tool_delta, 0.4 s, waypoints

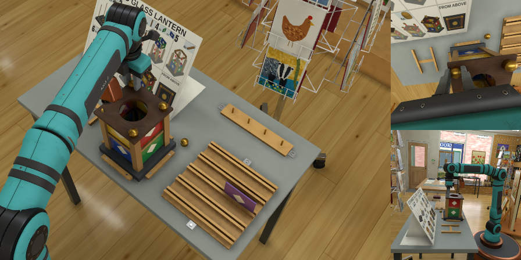R -139 958 807, 0 100 0, 82 0 -57, 24. Camera 1172, 3 83 56, 100 -4 0

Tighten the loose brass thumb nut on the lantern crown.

R500500500500500608476
